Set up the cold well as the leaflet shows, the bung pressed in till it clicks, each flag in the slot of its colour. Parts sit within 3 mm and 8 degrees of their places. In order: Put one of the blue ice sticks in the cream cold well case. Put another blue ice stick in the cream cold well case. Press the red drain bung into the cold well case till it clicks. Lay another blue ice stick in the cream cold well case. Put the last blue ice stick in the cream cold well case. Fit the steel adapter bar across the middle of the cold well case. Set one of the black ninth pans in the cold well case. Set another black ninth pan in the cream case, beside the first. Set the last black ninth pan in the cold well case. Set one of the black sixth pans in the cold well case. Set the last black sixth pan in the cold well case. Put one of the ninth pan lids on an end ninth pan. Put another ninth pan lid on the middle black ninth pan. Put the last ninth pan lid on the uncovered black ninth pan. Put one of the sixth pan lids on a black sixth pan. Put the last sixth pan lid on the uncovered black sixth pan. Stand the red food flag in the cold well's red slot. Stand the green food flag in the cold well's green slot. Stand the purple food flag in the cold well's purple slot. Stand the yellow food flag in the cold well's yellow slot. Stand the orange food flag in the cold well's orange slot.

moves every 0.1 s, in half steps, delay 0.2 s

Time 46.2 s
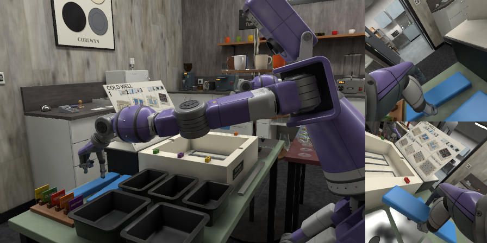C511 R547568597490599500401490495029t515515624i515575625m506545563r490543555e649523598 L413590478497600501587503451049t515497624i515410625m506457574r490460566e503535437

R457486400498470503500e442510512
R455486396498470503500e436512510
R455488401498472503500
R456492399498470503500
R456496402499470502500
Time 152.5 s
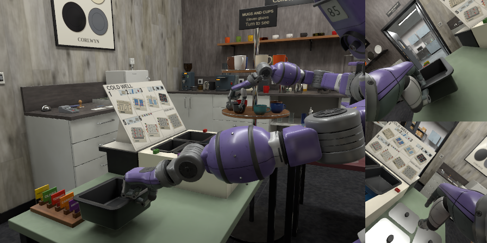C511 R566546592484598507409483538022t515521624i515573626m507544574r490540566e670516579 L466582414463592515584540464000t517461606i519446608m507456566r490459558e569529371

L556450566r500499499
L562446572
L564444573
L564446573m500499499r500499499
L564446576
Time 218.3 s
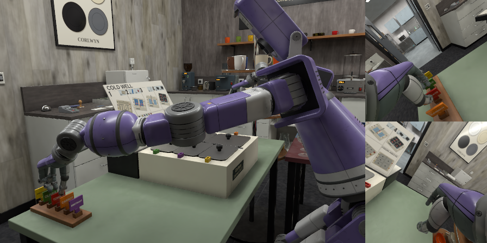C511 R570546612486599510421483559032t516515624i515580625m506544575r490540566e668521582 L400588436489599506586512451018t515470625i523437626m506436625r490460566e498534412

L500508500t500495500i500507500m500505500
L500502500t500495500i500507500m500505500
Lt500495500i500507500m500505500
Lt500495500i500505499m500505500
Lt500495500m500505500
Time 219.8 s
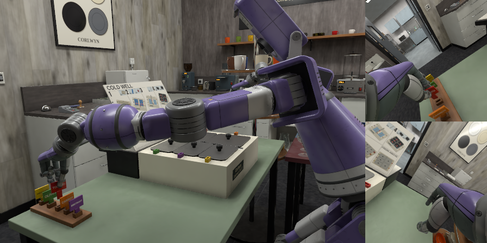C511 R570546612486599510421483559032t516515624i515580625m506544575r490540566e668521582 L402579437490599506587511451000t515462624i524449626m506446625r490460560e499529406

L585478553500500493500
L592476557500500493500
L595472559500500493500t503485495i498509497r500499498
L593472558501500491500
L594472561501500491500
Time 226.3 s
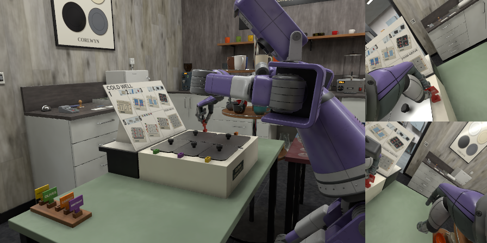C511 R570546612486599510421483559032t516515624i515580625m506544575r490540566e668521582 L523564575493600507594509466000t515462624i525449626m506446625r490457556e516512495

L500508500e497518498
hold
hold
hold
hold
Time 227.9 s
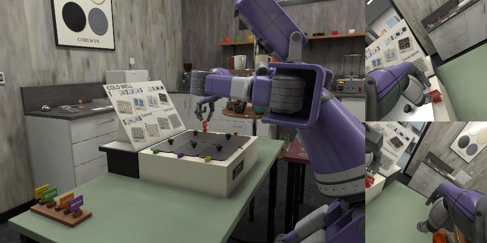C511 R570546612486599510421483559032t516515624i515580625m506544575r490540566e668522582 L523557574493600507594509466031t515477625i524431626m506431625r490458561e516511495

L471494439500498500500r500501504e455490450
L460504418e446496435
L455504408497496501500e442500421
L453504400e445500413
L451502399497496501500e450496407
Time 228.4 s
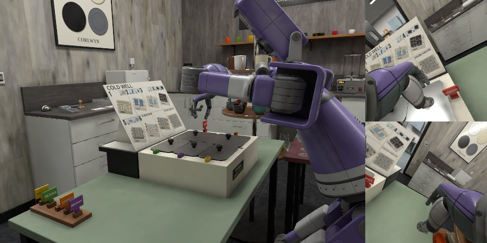C511 R570546612486599510421483559032t516515624i515580625m506544575r490540566e668522582 L515555557492599507594509467034t515478625i524428626m506429625r490460566e504509480

L451502399e455502401
L455500401498496499500e463502399
L453502400498496499500e471502396
L453500402499496502500e479498394
L451502399
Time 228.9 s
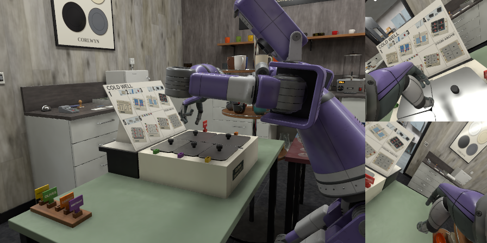C511 R570546612486598510421483559032t516515624i515580625m506544575r490540566e668521582 L503555530492599506595510470034t515478625i524428626m506429625r490460566e493509454

L453500402497496501500
L453502402
L453500402497496501500e513502380
L451500399
L452500401500496500500
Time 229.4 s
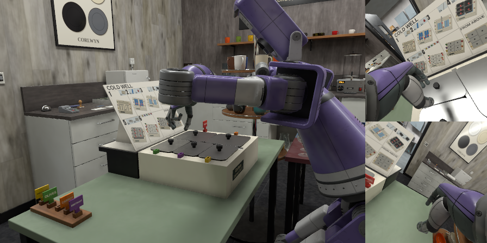C511 R570546612486598510421483559032t516515624i515580625m506544575r490540566e668521582 L489555501491599505596510473034t515478625i524428626m506429625r490460566e493511422

L452502401500496500500
L445500404499496502500
L432500420499496502500
L416500438499496502500
L403500463499496502500
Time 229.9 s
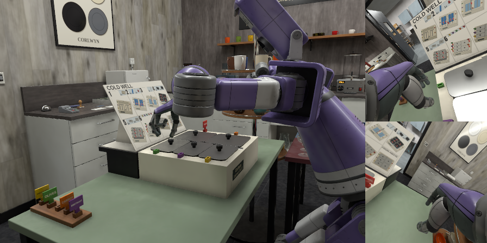C511 R570546612486599510421483559032t516515624i515580625m506544575r490540566e668521582 L476556478490599504596511476034t515478625i524428626m506429625r490460566e505514394

L394502483
L389502494499496502500
L387500498499496502500e478494529
L389500499499496502500e477490535
L389498499501496503500
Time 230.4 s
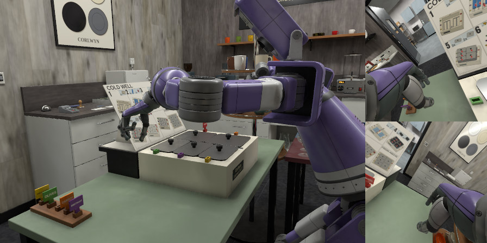C511 R570546612486599510421483559032t516515624i515580625m506544575r490540566e668521582 L448556472490599503597511479034t515478625i524428626m506429625r490460566e505515395

L391496500501496503500
L389500499
L397500501501496503500
L406500502
L426502503
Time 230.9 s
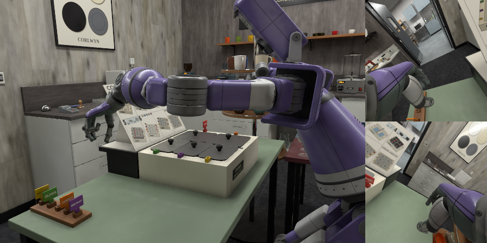C511 R570546612486599510421483559032t516515624i515580625m506544575r490540566e668522582 L418556471489599503598511482034t515478625i524428626m506429625r490460566e497515408

L450500503498498503500
L475500503
hold
L499500502
hold
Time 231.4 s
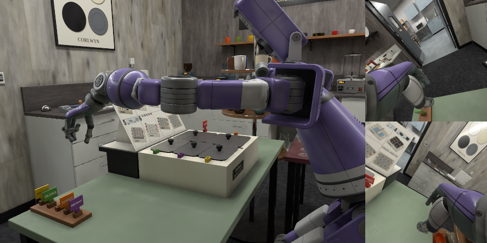C511 R570546612486599510421483559032t516515624i515580625m506544575r490540566e668522582 L407556471488599502598512483034t515478625i524428626m506429625r490460566e494515417

hold
B499502499
B497505497
L500500500 B495509495
B494512494
B493515492
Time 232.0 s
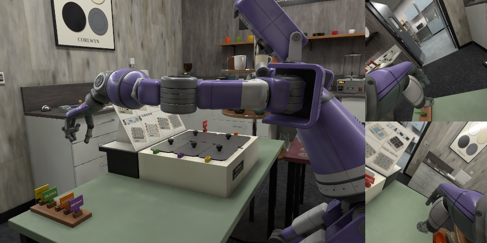C511 R571546610486599510421483559032t516515624i515580625m506544575r490540566e669522579 L406556470488599502598512482034t515478625i524428626m506429625r490460566e494515416

B491519490
B490522488
B489525487
B487528485
B486531484
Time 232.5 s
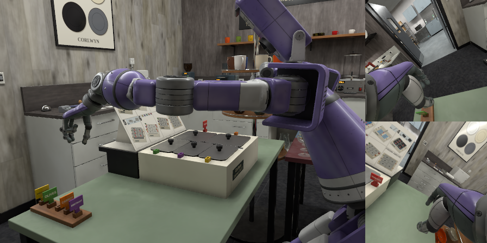C511 R575546600487599511424483562032t516515624i515580625m506544575r490540566e672522565 L405556467488599502597512478034t515478625i524428626m506429625r490460566e490515409

B485533482
B484535481
B483536481
B483537481
B483538480
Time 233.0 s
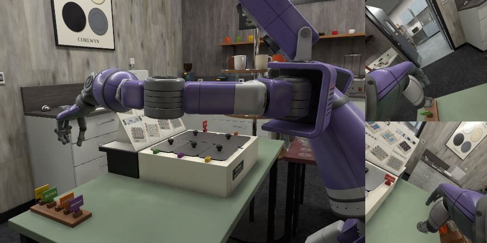C511 R581546584487599512428483567032t516515624i515580625m506544575r490540566e675522541 L403556462488599503595512473034t515478625i524428626m506429625r490460566e484515398

B482539479
B482540478
B482540478
B482540479
B482539480
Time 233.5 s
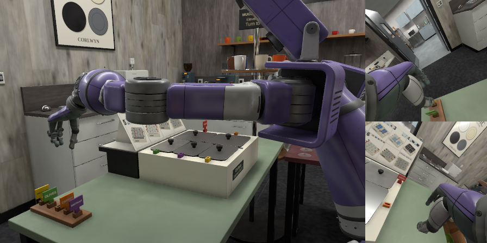C511 R587546561488599513434483573032t516515624i515580625m506544575r490540566e678522513 L400556454488599504593512465034t515478625i524428626m506429625r490460566e475515385

B482538479
B483537480
B484535481
B485533483
B486532483
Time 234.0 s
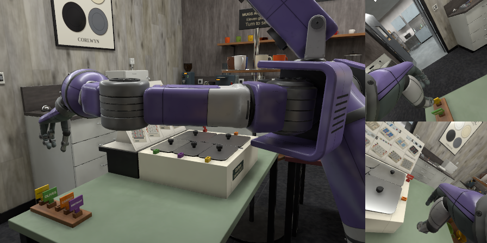C511 R591546541489598514439483578032t516515624i515580625m506544575r490540566e678522486 L396556448489599505590512458034t515478625i524428626m506429625r490460566e466515373

B487529485
B488526486
B489523487
B491520489
B492517491
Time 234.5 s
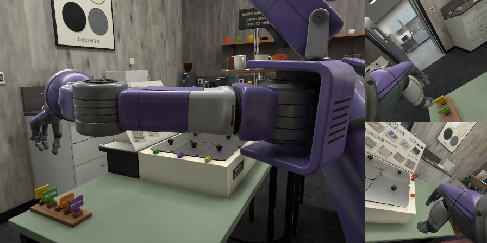C511 R592546527490598514443483581032t516515624i515580625m506544575r490540566e676522466 L393556444489599505588512453034t515478625i524428626m506429625r490460566e459515365

B494513493
B495510495
B497506497
hold
hold
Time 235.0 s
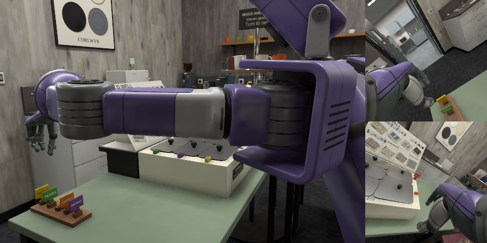C511 R593546519490599514446483582032t516515624i515580625m506544575r490540566e675522457 L391556442489599506586512451034t515478625i524428626m506429625r490460566e455515362

hold
hold
hold
L498518499
L498538499
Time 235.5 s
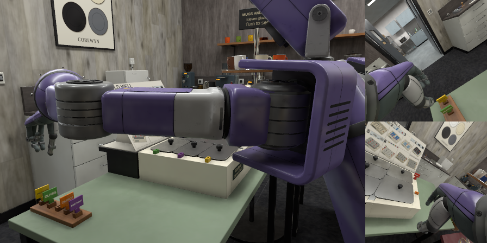C511 R593546519490599514446483582032t516515624i515580625m506544575r490540566e675522457 L391556442489599506586512451034t515478625i524428626m506429625r490460566e455515362

L499560497
L500574496
L499578495
L498574496
L498558499
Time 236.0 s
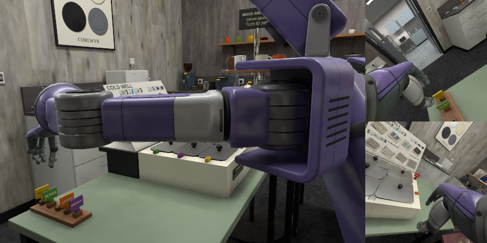C511 R593546519490599514446483582032t516515624i515580625m506544575r490540566e675522457 L391570441489599506586512451034t515478625i524428626m506429625r490460566e455522361

L498538499
L501518498
L501508498
Le500492500
hold
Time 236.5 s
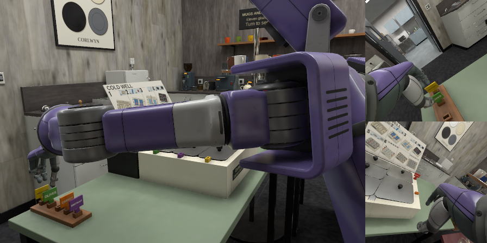C511 R593546519490599514446483582032t516515624i515580625m506544575r490540566e675522457 L391581441489599506586512451034t515478625i524428626m506429625r490460566e456526362

L501498503501500498500
hold
hold
hold
hold
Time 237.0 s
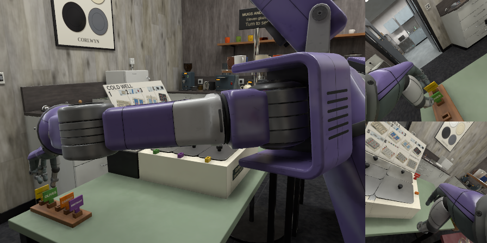C511 R593546519490599514446483582032t516515624i515580625m506544575r490540566e675522457 L391581441490599506586512451034t515478625i524428626m506429625r490460566e456525362

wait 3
L498514499t500494500i500507500m500505500
L500528500
L500534500t500494500i500508499m500505500
L500532500t500495500i500508499m500505500
L503526499t500495500m500505500
L503520499t500495500i500505500m500505500
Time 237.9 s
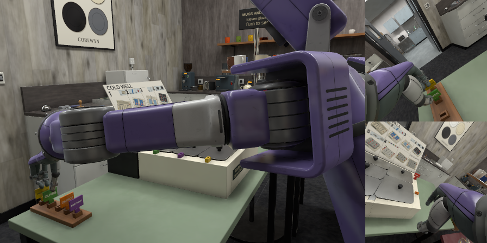C511 R593546519490599514446483582032t516515624i515580625m506544575r490540566e675522457 L391587441490599506586512451021t515472625i524437625m506435625r490460566e456528363

Lt500495500i500504500m500505500
Lt500495500i500505500m500505500
Lt500494500i500505500m500505500
Lt500494500i500505500m500505500
Lt500494500i500504500m500505500
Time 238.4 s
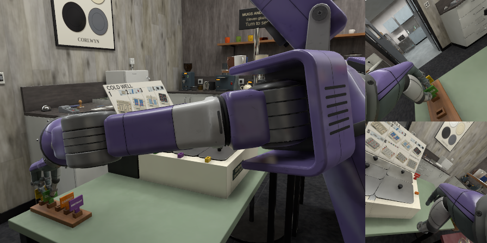C511 R593546519490599514446483582032t516515624i515580625m506544575r490540566e675522457 L391590441490599506586512451004t515463625i524446625m506443626r490460566e456529363

Lt500496498i499502499m500501499
Lt501490496i498504498m500503498r500500499
Lt501485494i498507497m500505496r500500497
Lt502484494i498508497m500507497
L500488500r500500497
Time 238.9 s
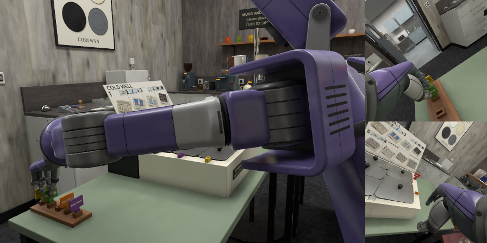C511 R593546519490599514446483582032t516515624i515580625m506544575r490540566e675522457 L391590441490599506586512451000t515461624i524447626m506446625r490460565e456529363

L500478500r500500497
L500470500r500500497
L502466501
L516458512499498497500r500499497
L535456523499498495500
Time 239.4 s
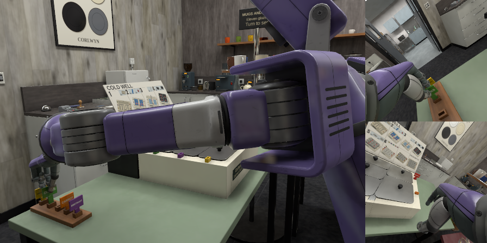C511 R593546519490599514446483582032t516515624i515580625m506544575r490540566e675522457 L391585441490599506586512451000t515461624i523447626m507446625r490460560e456527362

L561454539500500493500e499474506
L578460549500500488500r500499498e500476516
L586466556499498486500e502480532
L587472557498498485500e506484534
L591472559497500486500t502486495r499499499e507484544
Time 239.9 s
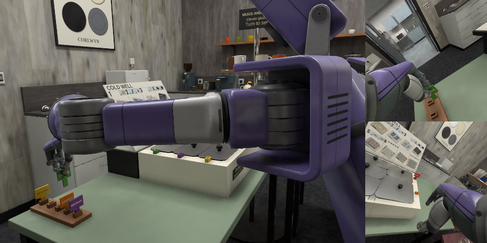C511 R593546519490599514446483582032t516515624i515580625m506544575r490540566e675522457 L405574450496600506587506452000t515461624i523447626m507446625r490458557e456521365

L588474555498500487500e508486542
L590470556499500486500e510484546
L588474555499498486500
L589472558499498486500
L591472559499500486500
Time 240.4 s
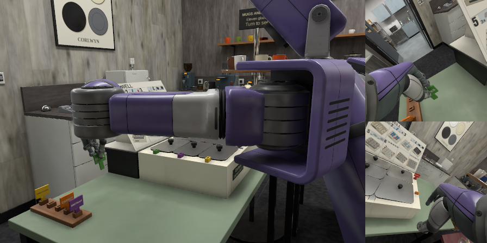C511 R593546519491599514446483582032t516515624i515580625m506544575r490540566e675522457 L432566466510599505588493453000t515461624i523447626m507446625r489457556e458517377

L587472557498500487500
L586474556498500487500e527482560
L572476550498500487500e528478551
L558480547500500488500e527486549
L541488548501498491500
